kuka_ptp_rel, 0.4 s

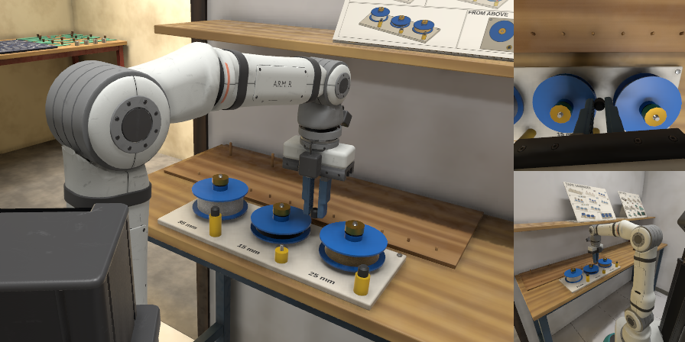R joints 48 -2 100 -1 80 -13, 329 -301 65, 1 -3 -100, -57 -82 2, 15. Torso joints 121. Base. Camera -397 -123 438, 92 -9 -38, -9 -100 3

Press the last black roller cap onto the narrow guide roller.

PTP_REL {A1 1.12, A2 -9.63, A3 9.62, A4 0.47, A5 0.78, A6 -0.33}
GRIP(0.2)
